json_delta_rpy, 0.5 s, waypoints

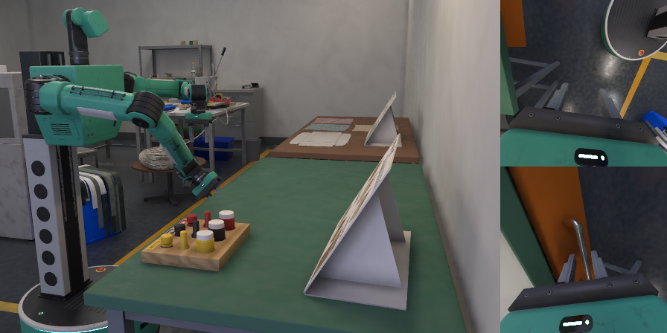R 626 24 716, 71 0 -70, -70 1 -71, 30. L 411 319 911, 0 -1 -100, -100 1 0, 60. Base. Camera 1219 -1607 1250, -28 94 -22, 96 28 -2

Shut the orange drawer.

{"right": {"position": {"x": -8.0, "y": 0.1, "z": 7.8}}, "left": {"position": {"x": 0.2, "y": -0.1, "z": 0.2}}}
